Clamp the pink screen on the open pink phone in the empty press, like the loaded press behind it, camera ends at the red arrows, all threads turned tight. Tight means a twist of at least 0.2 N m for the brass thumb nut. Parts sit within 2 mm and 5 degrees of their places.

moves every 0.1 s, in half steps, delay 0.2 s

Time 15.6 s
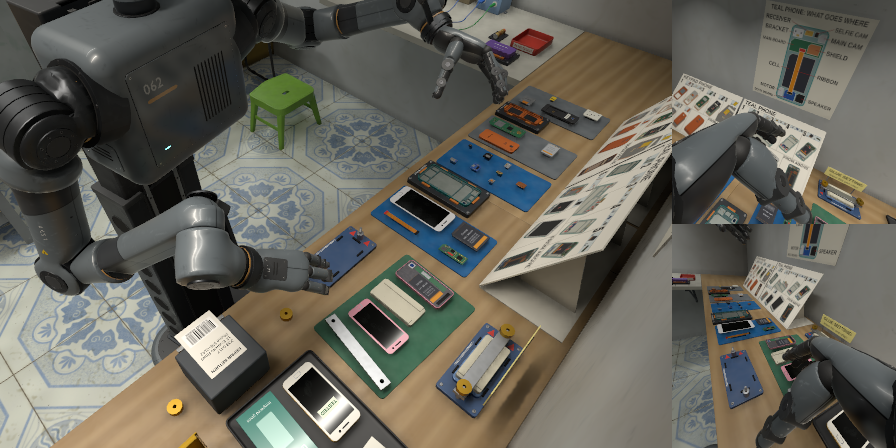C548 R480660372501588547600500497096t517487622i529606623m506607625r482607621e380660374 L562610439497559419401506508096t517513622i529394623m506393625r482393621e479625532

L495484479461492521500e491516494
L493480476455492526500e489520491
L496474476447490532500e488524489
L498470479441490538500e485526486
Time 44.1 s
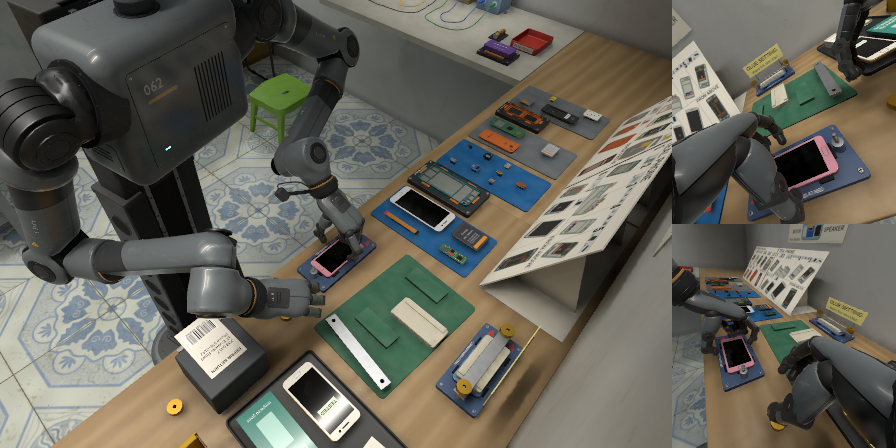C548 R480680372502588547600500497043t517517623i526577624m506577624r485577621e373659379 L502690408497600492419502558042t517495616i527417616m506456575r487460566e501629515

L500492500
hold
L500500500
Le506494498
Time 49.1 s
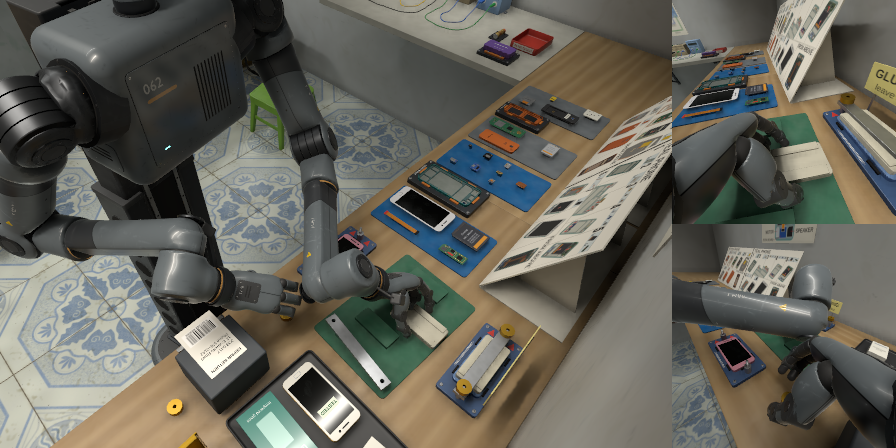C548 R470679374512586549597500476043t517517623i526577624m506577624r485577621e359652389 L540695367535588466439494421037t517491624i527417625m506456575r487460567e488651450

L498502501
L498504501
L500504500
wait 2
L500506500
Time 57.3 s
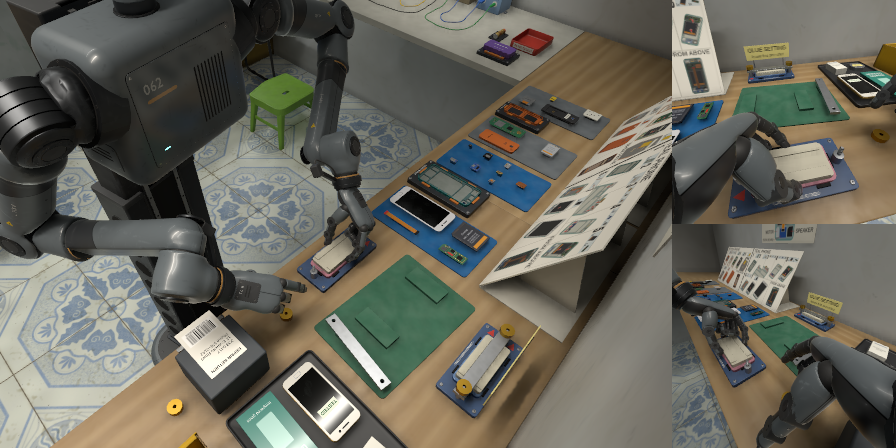C548 R470679374512586549597500476064t517490623i528597625m506544575r487540567e359652389 L503691409461585465420488559031t517486624i526424625m506455563r486457556e498618526

Rt500510500i499489500 Lt500502500i500498500
Rt500510500i499488500 Lt500504500i500495500m500500502r500501502
Rt500510500i499490500 Lt500503500m500501505r500501505
Rt500509500 Lt500501500m500500506r500501505
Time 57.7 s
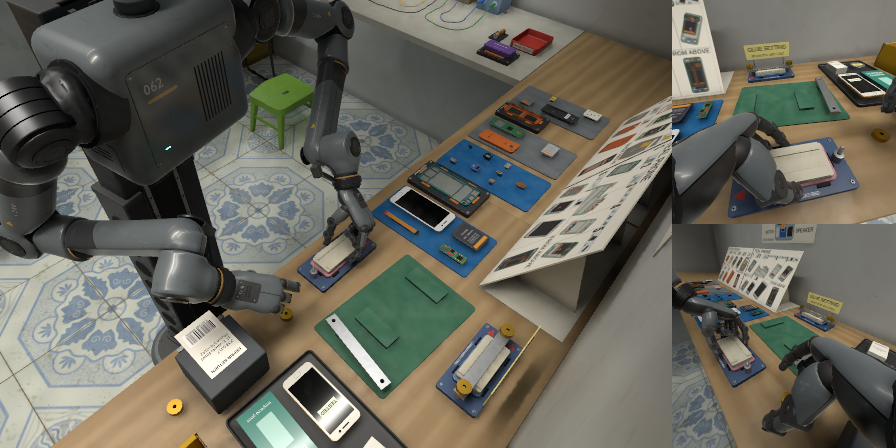C548 R470679374512586549597500476041t517505624i527582625m506544575r487540567e359652389 L503692409461585465420488559034t517489624i526421625m506455563r486457556e498618526

Rt500508500 Lm500500506r500501505
Rt500499499i500496499 Lm500500506r500501505
Rt501511498i499485496m500500498r500500498 Lm500501505r500501505
Rt500503500i500501500m500499500r500501500
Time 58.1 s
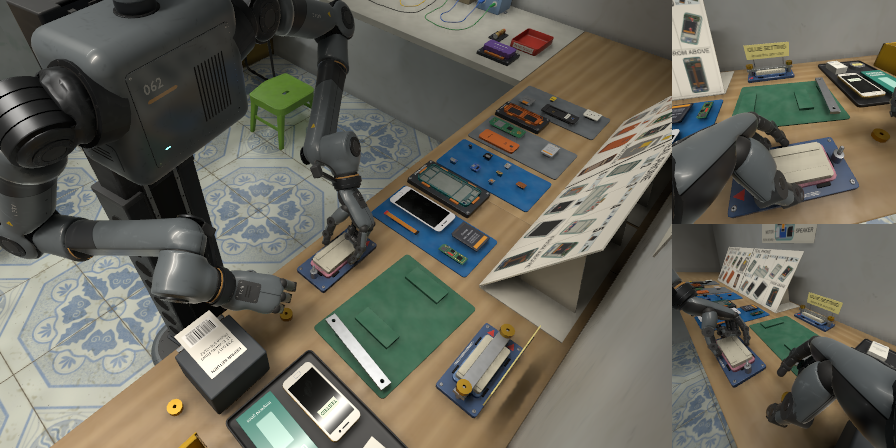C548 R470679374512586549597500476025t517516624i526572625m506544575r487540567e359652389 L503692409461585465420488559038t517491624i527417625m506455570r487459562e498618526

Rt500508499i500497499r500500499
Rt499499501i501508502m500500501r500500501 Lr500500501
hold
hold
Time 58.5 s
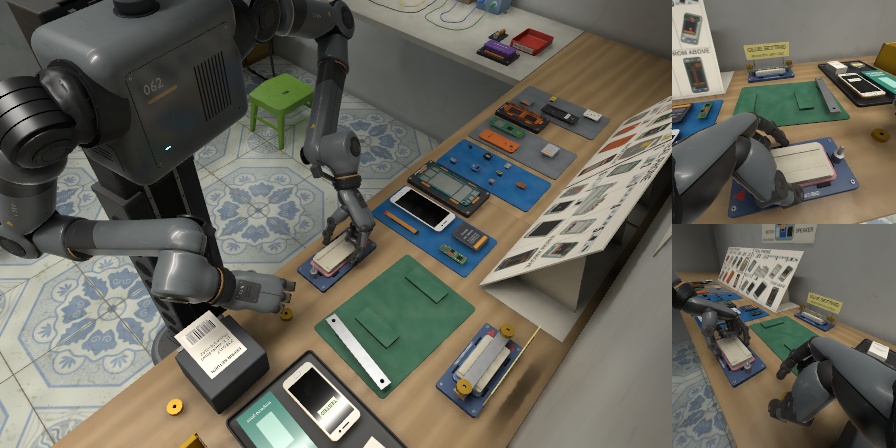C548 R470679374512586549597500476017t517522623i525567624m506543574r487540566e359652389 L503692409461585465420488559038t517491624i527417625m506456574r487460566e498618526

Rt500499500i500502500
R502500499 L500498500
R513500491498494501500 L500486500
R528502481499488503500 L500472500
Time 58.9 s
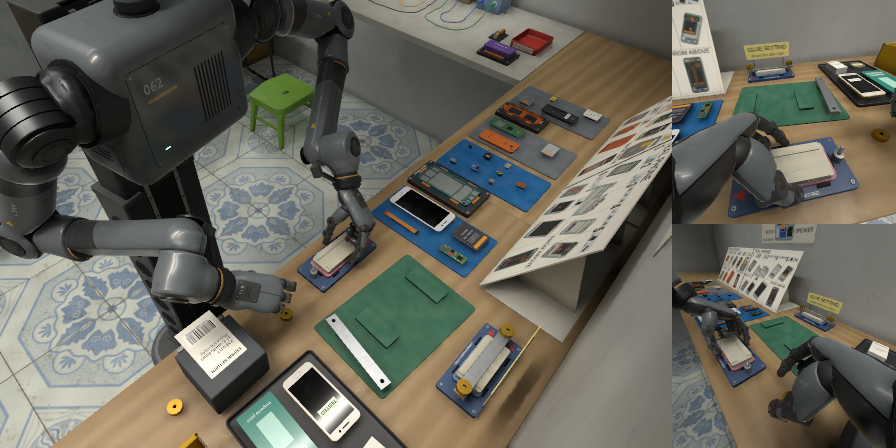C548 R470679374512586549597500476020t517521624i526572625m506544575r487540567e359652389 L503692409461585465420488559038t517491624i527417625m506456575r487460567e498618526

R548504467498478504500 L507458503499506498500
R564504456498470504500 L517452508499512498500
R575504447496466505500 L539466522498528497500
R580504443496466505500e612510405 L558482535498542497500
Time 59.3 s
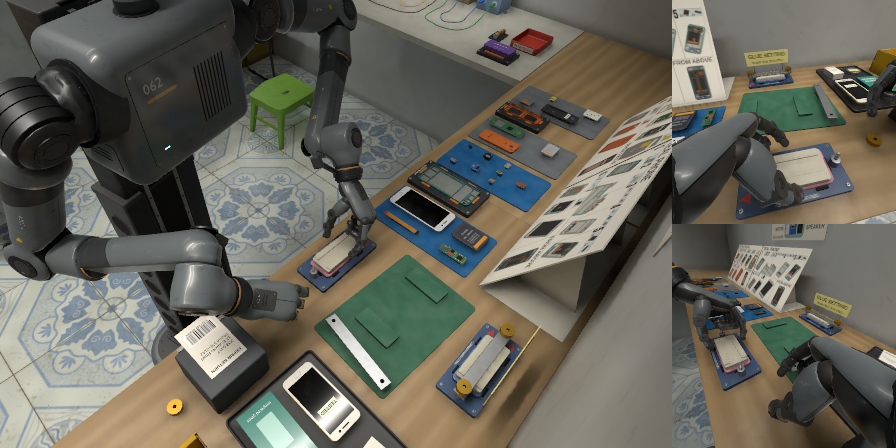C548 R479680368503587549600502491021t517521624i526572625m506544575r487540567e371658374 L504684410460585466423489562038t517491624i527417625m506456575r487460567e501610527

R563502457497474502500 L554492533498536497500
R541500475498482501500 L540494523498524497500
R523500484498488501500 L521498517498518497500
R519498485498490501500 L520498515498516497500
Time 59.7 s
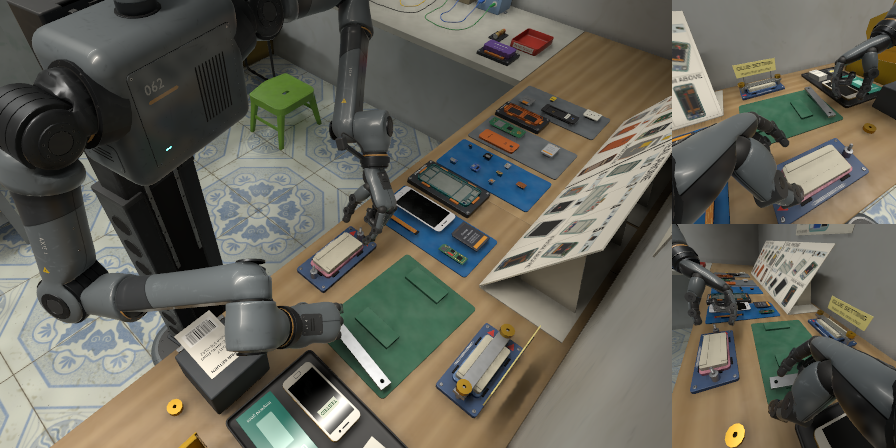C548 R492681359491588547599504510021t517521624i526572625m506544575r487540567e388659360 L514681416455586474438491578038t517491624i527417625m506456575r487460567e507595525

R520500484497492499500 L522500514499514498500
R525502483498490501500 L526500514499514498500e519462478
R526502485498490501500 L525500515499516498500e517466479
R523502484500490500500 L525500515501516497500e515476480
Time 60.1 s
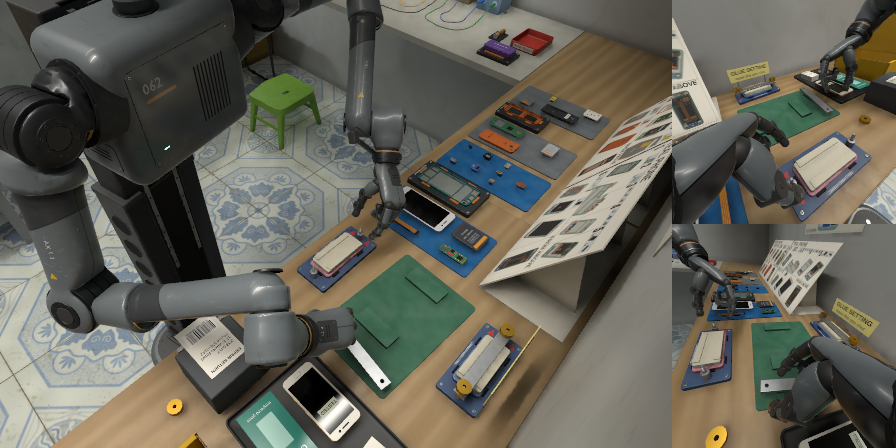C548 R496681356487589545598505518021t517521624i526572625m506544575r487540567e395658355 L518681419455586478448494585038t517491624i527417625m506456575r487460567e512586521

R523502484500490500500 L524498518501520497500
R523500484498490501500 L525498519499522498500
R523500484498488501500 L527496518497524499500
R525500483498488501500 L530498519497524499500
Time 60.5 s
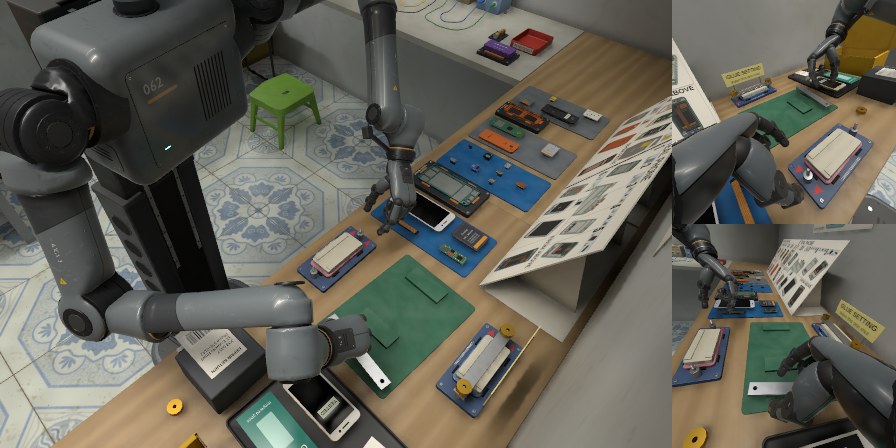C548 R501681353483589543596506526021t517521624i526572625m506544575r487540567e402655350 L524681423454587483459496591038t517491624i527417625m506456575r487460567e514581518

R526500485498490501500 L534498521499526498500
R526500485498490501500 L542498527498532497500
R520500486498490501500 L544498528498532497500
R512500492 L533500524498524497500
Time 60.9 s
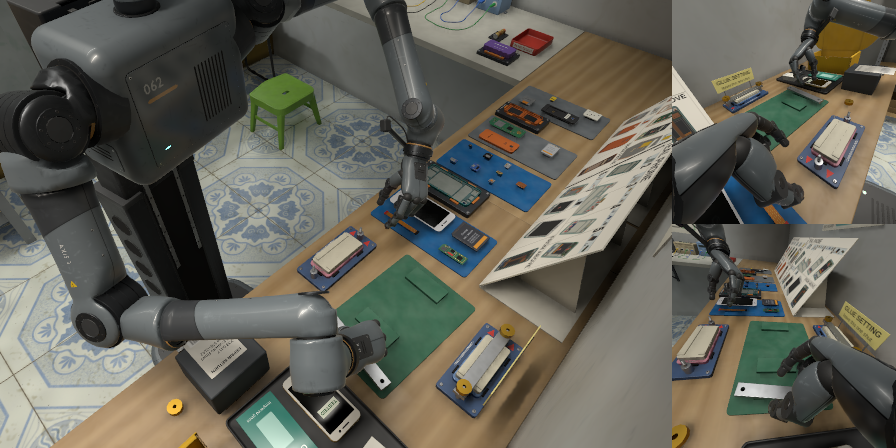C548 R506681349478589540594508534021t517521624i526572625m506544575r487540567e410652346 L531681428453588490477498597038t517491624i527417625m506456575r487460567e515584517

L520500515499516498500
hold
hold
L500500500
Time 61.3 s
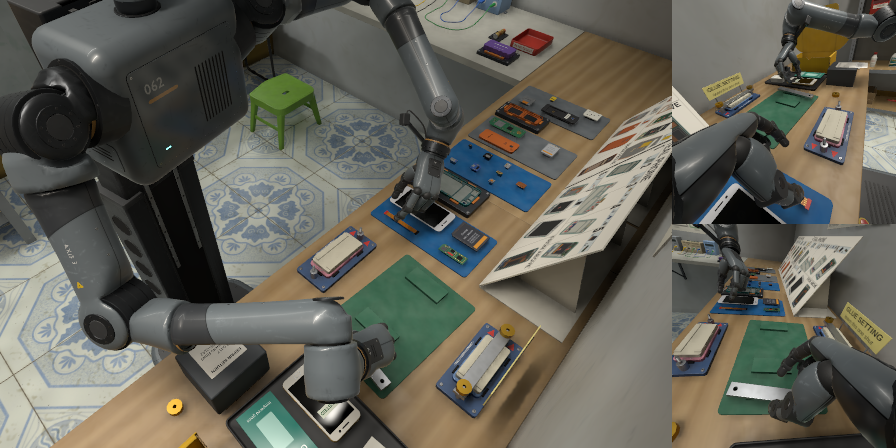C548 R509681348476589539592508537021t517521624i526572625m506544575r487540567e414650344 L537680432453588496493500600038t517491624i527417625m506456575r487460567e517587515

hold
R501506502
R502520503
R505534504
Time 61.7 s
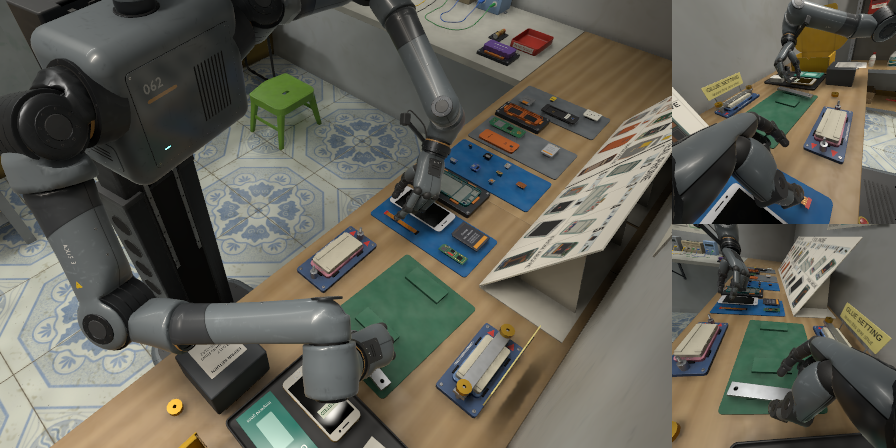C548 R509681348476589539592508537021t517521624i526572625m506544575r487540567e414650344 L537680432453588497493500600038t517491624i527417625m506456575r487460567e517588515

R506544505
R508544504
R504538502
R501526502501500497500
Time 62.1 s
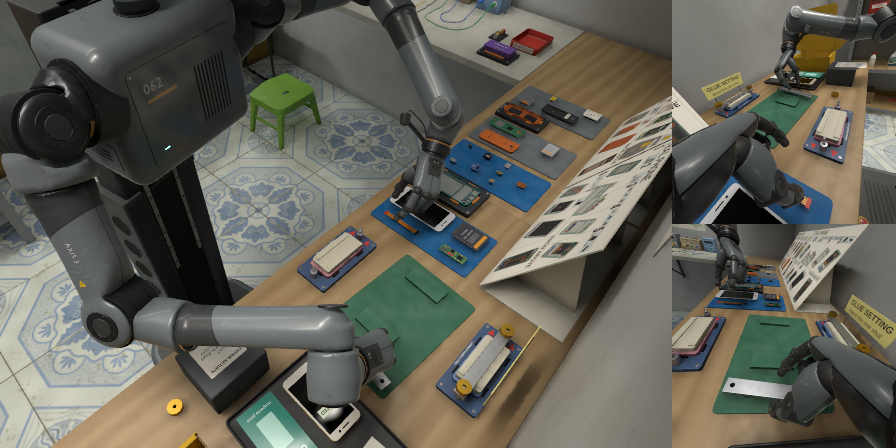C548 R510689349476589539592508537021t517521624i526572625m506544575r487540567e415651345 L537680432453588497493500600038t517491624i527417625m506456575r487460567e517588515

R500520500
R500514500
hold
hold
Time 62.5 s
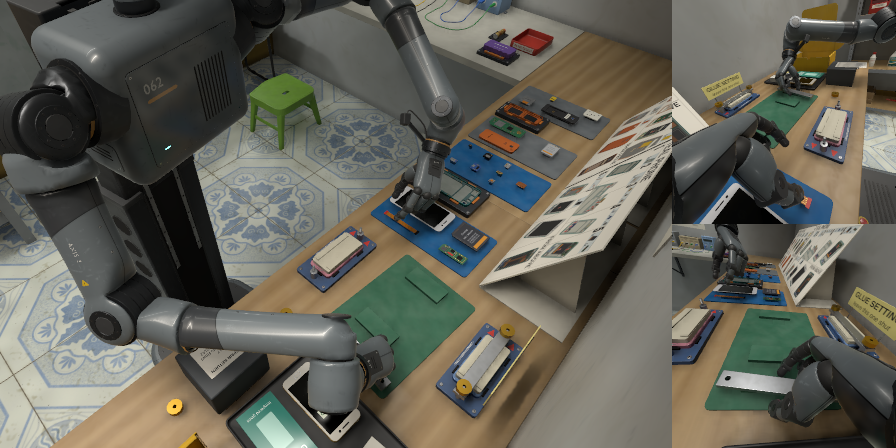C548 R510695349477589540593507537021t517521624i526572625m506544575r487540567e415651346 L537680432453588497493500600038t517491624i527417625m506456575r487460567e517588515

R500504500
R500506500
R497508499
hold
Ri500502501
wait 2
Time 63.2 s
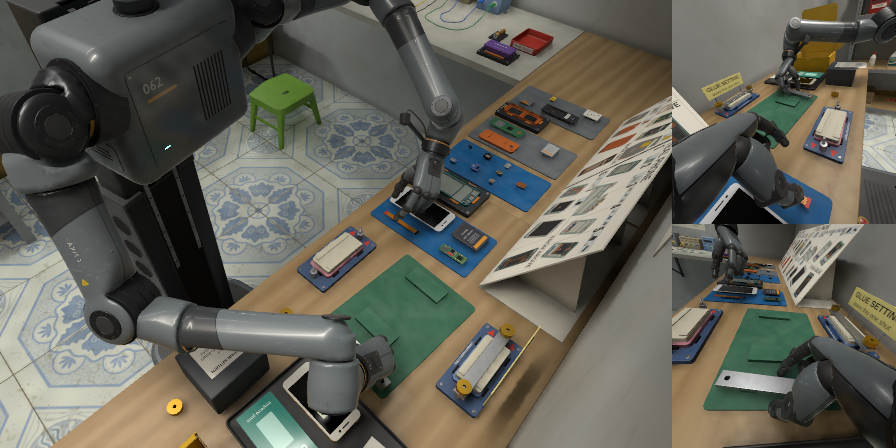C548 R510695349478589540593506537020t517521624i526571625m506544575r487540567e415651346 L537680432453588497493500600038t517491624i527417625m506456575r487460567e517588515

hold
Ri500502500
R500506500t500503500i500497500
R500500500t500509500i499491500
R497496499t500512500i499488500
R497496499t500501500
Rt501505498i500496498m500500499r500500499
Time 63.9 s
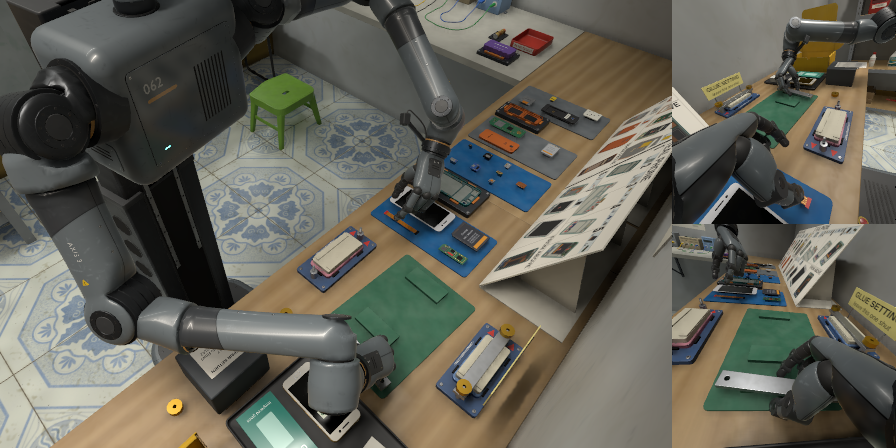C548 R510695349477589540593507537015t517524624i525567625m506544575r487540567e415651346 L537680432453588497493500600038t517491624i527417625m506456575r487460567e517588515

Rt501505498m500500497r500500497
R500498500t501513498i499491497
Rt501512498i499489497m500500497r500500497
Rt501512498i499488497m500500497r500500497
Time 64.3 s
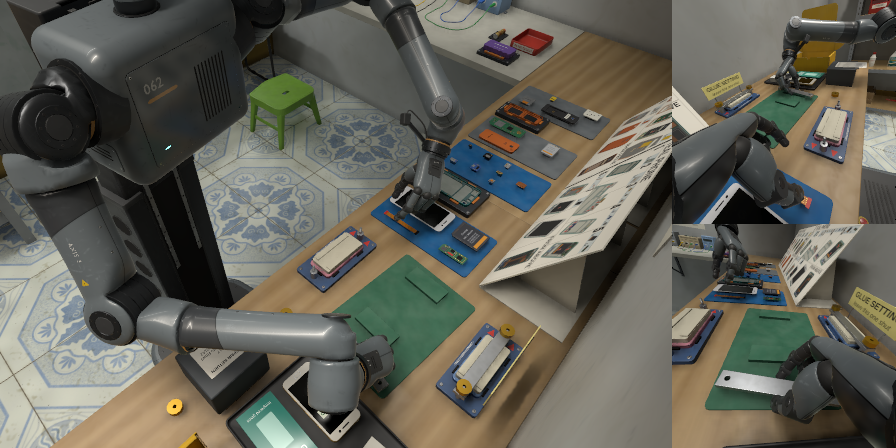C548 R510695349477589540593507537010t517527623i525563624m506544573r487540565e415651346 L537680432453588497493500600038t517491624i527417625m506456575r487460567e517588515

Rt503512497i499487496m500500497r500500497
Rt503513497i499486496m500500497r500500497
Rm500500497r500500497
Rt504514496i499486495m500500497
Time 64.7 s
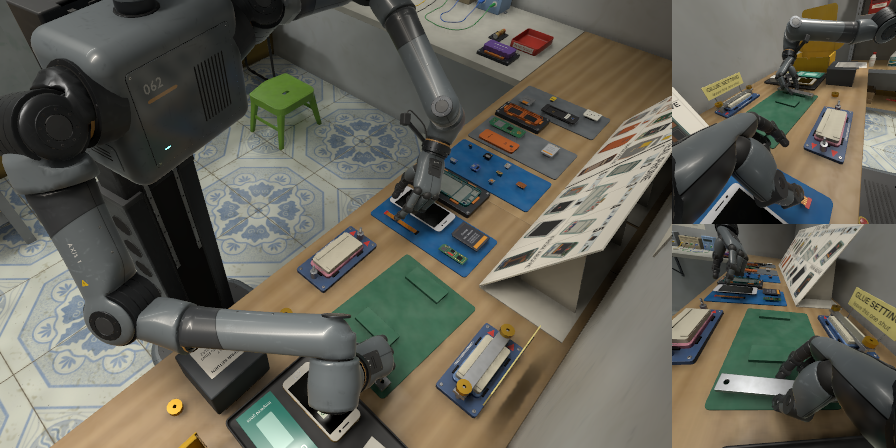C548 R510694349477589540593507537008t515529624i525563625m506544569r487540561e415651346 L537680432453588497493500600038t517491624i527417625m506456575r487460567e517588515

Rt504515496i499485495m500500497r500501498
Rm500500497
Rt504516496m500501498r500501499
Ri499484494r500501499
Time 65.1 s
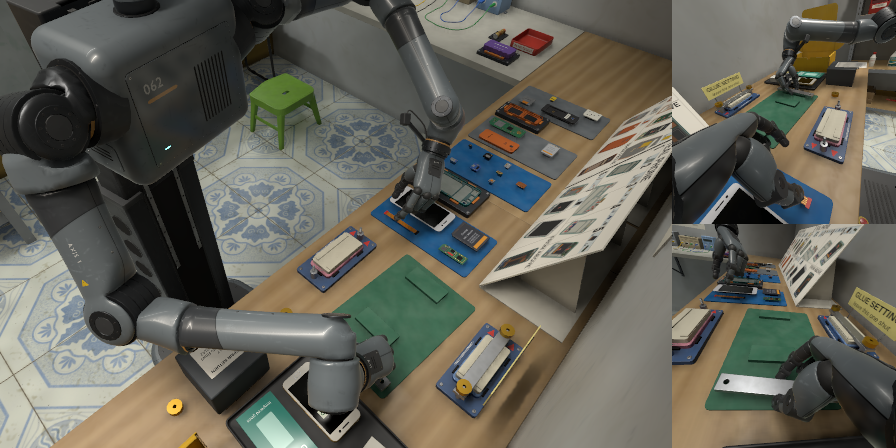C548 R510694349477589540593507537008t515529624i525562625m506544565r487541558e415651346 L537680432453588497493500600038t517491624i527417625m506456575r487460567e517588515

R500496500t504517495r500501499
R500484500i499483493r500501499
R500468500500502500500t504518495
R497454507500506500500i498482493
R495450518500512500500t505520494i499481493
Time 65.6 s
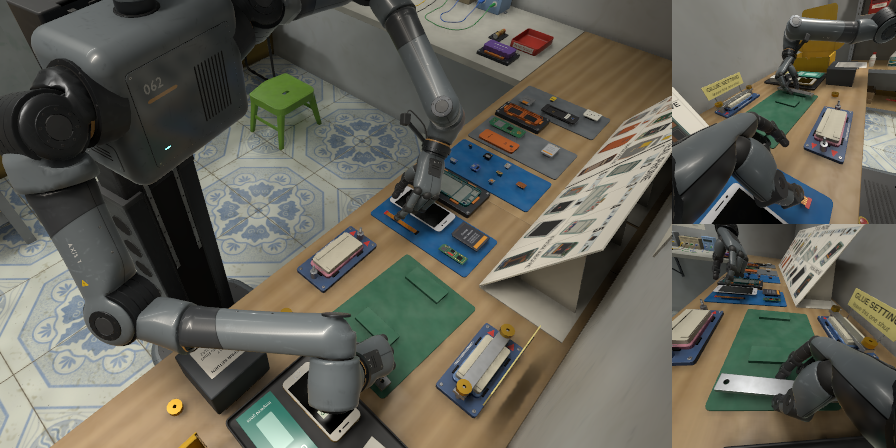C548 R510693349477589540593507537008t515529624i525562625m506545564r486542557e415651346 L537680432453588497493500600038t517491624i527417625m506456575r487460567e517588515

R489462544498528501500t505522493i498479492
R484478572499546503500t505524492i498477490e440540565
R480488588501558502500t506524492i498476490e431544591
R478490592500564500500e425534585
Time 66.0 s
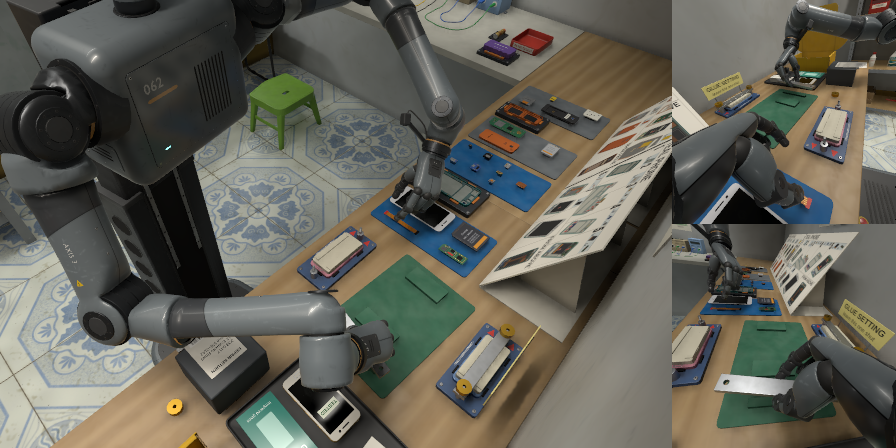C548 R509684353482589541596508526008t515529624i525562625m506545564r486543556e410653348 L537680432453588497493500600038t517491624i527417625m506456575r487460567e517588515

R479494594500564500500e424520573
R480494596500562500500e432510561
R480494596500562500500e444504550
R479496597500564500500e457502544
